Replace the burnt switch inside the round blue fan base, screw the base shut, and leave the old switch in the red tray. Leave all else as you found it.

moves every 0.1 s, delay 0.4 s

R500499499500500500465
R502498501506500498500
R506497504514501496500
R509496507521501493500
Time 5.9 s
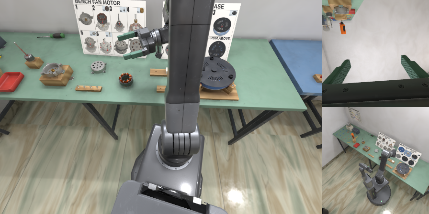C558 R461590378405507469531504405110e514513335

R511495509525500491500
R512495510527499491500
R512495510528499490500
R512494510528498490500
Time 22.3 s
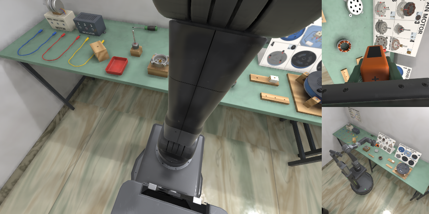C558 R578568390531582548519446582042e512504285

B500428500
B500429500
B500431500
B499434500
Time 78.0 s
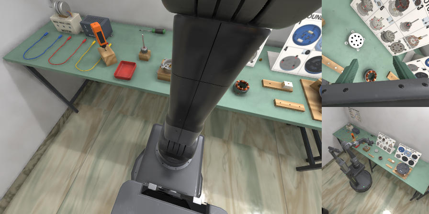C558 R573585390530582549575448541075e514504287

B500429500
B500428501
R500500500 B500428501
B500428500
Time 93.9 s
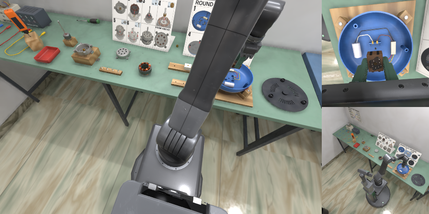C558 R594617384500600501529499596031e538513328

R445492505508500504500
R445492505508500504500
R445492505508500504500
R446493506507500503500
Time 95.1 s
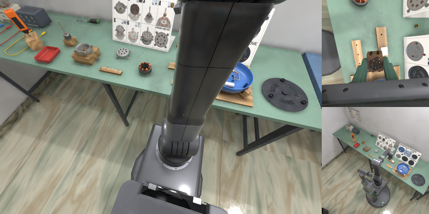C558 R529600392490595531531473591031e515504294

R445492506508500504500
R446492506508500504500
R447492506508499503500
R454494505507499503500
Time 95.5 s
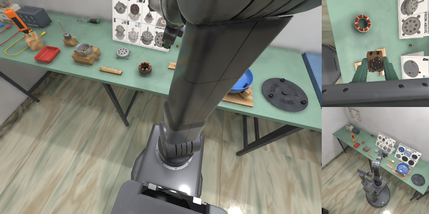C558 R506596395486590541532465588031e515504287

R465495504505500503500
R478497503503500502500
hold
hold
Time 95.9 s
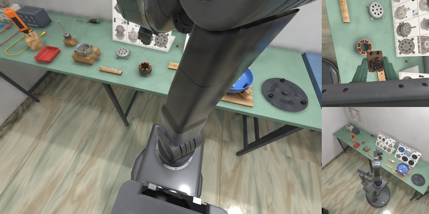C558 R481593398482584552533456583031e517504288

R501499500
hold
R500500500 B500503500
B500512500
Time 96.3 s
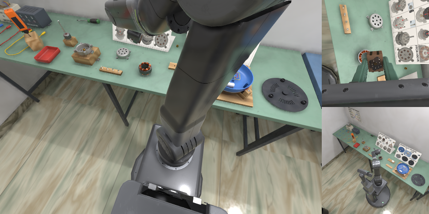C558 R475592399481582554534454582031e516504289

B500525500
B500538500
B500548499
B499555499
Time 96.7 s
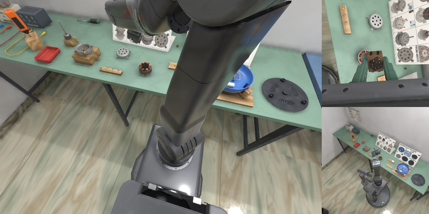C558 R475592399480582554534454582031e516504289

B499560499
B499563500
B500562500
B500558499
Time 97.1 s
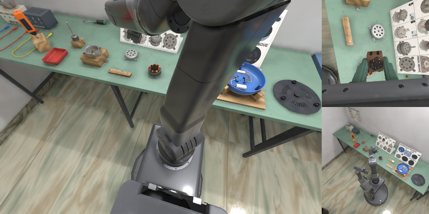C558 R475592399480582554534454582031e519504289

B500552499
B500543500
R502499499 B500532500
B500519500
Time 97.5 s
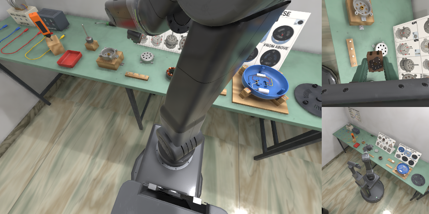C558 R475592399481582554534454582031e519504289

hold
hold
hold
hold
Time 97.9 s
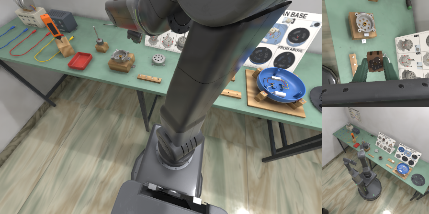C558 R476592399481582554534454582031e518504289

hold
hold
hold
R488501503500497499500
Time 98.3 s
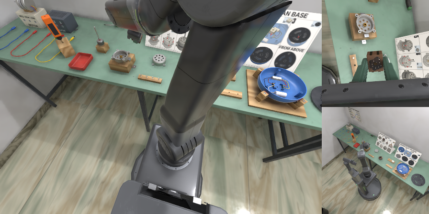C558 R475592399480582554534454582031e516504289

R475502507500494498500
R462503510500492498500
R455503512501490498500
R451503513501488497500
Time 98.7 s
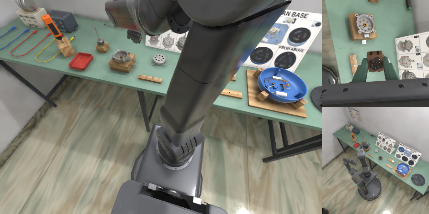C558 R475592399480582554533454582031e516504290

R450503513501488497500
R450503513502488498500
R450503513502488498500
R451503513502488498500
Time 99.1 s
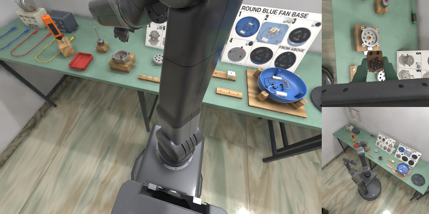C558 R458593404477583552520452586031e510504298

R451503513502488498500
R451503512502488498500
R451503512502489498500
R451503513502489498500
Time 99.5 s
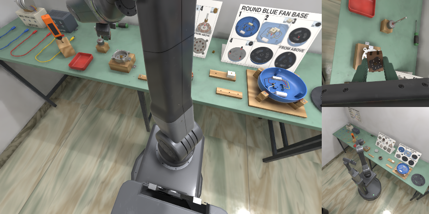C558 R436595410472583548503450587031e498507309

R451503513503488498500
R452504512503488499500
R454506512503489499500
R456512512502490499500
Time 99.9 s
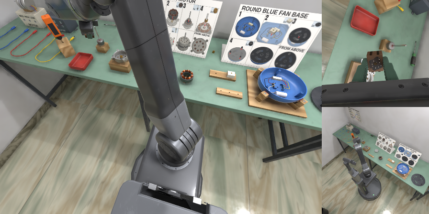C558 R414597416467583545486448584031e485512319

R461520512502492499500
R470528510502494499500
R480534508502496500500
R488538506
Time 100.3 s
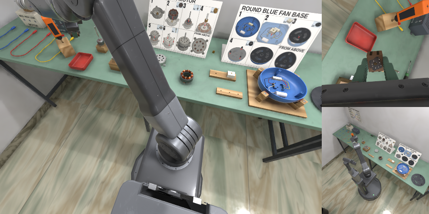C558 R393600422462582542470446579031e472520328

R494539505
R497533504
R498524503
R499512500
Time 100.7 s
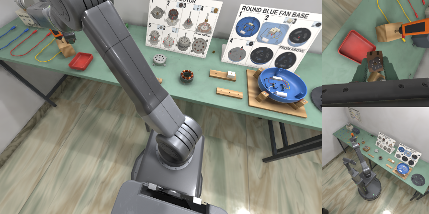C558 R382613427460582541463445575031e461530336

hold
R501499499
hold
hold
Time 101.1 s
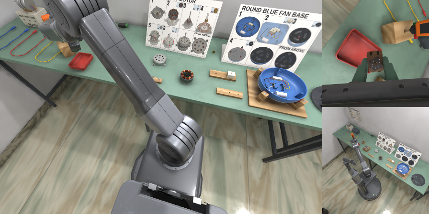C558 R380626429460582541463445575031e456536340

hold
R502498499
R503498499
hold
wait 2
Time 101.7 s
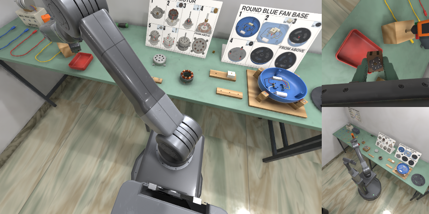C558 R380627429460582541463445575031e456537340

R500509499500499500500
R499519500
R500525500
R500524500
R500522499
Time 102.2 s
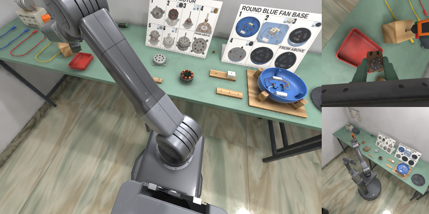C558 R380627429460582541463445575031e456536340

R501521499
R501517499
R501514499
R500510499
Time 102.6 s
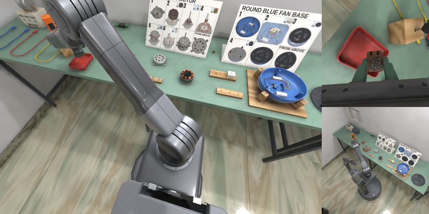C558 R380636429460582541463445574031e453540343

R501507499
R501505499
R501504499
hold
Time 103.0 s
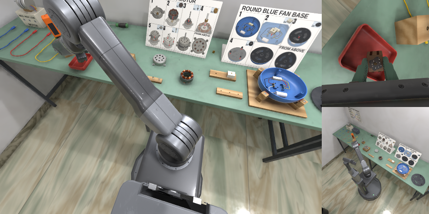C558 R380644429460582541463445574031e451544345

hold
hold
R501500500500500500517
hold
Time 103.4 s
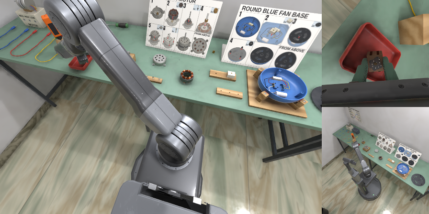C558 R380647429460582541463445574031e450545345

hold
R500499499
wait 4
R501492499
R502480498
